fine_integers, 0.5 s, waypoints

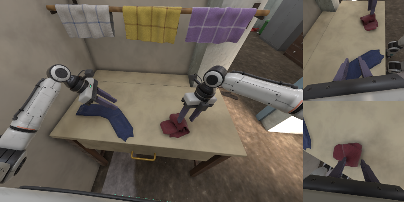R 471 -133 850, -5 17 -98, 31 -93 -18, 58. L 509 240 880, 19 -53 -83, -94 -33 0, 38. Base. Head 6 49. Camera 148 8 1340, 66 7 -75, 10 -100 0
47121,-13255,84987,-29287,-4736,378,5826,50912,24036,87985,22188,-15676,6859,3814,0,0,0,993,8501

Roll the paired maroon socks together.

47299,-13329,81929,-29274,-4871,365,5826,50933,24045,87979,22187,-15675,6858,3814,5,0,0,994,8493
